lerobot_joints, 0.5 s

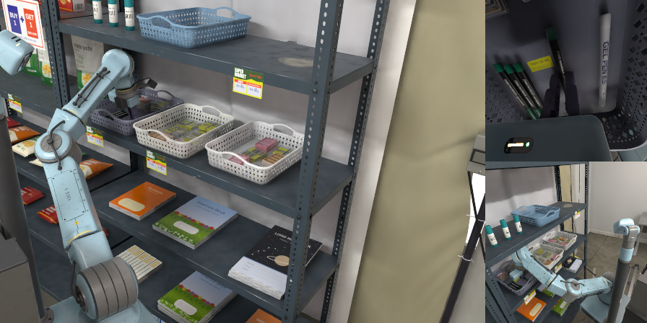R joints 94 -65 66 61 25 137 132, 416 480 19, 25 5 -97, 21 -98 0, 9. Torso joints 389. Base. Camera -257 -761 574, 61 65 -45, 74 -67 5
{"j1.pos": 93.7, "j2.pos": -65.2, "j3.pos": 65.6, "j4.pos": 60.9, "j5.pos": 24.6, "j6.pos": 136.7, "j7.pos": 132.3, "grip.pos": 12, "t1.pos": 388.9, "forward.pos": 0.0, "left.pos": 0.0, "turn_left.pos": 0.0}

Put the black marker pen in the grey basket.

{"j1.pos": 93.5, "j2.pos": -65.6, "j3.pos": 65.5, "j4.pos": 61.2, "j5.pos": 24.6, "j6.pos": 136.5, "j7.pos": 132.2, "grip.pos": 29, "t1.pos": 388.8, "forward.pos": 0.0, "left.pos": 0.1, "turn_left.pos": 0.0}
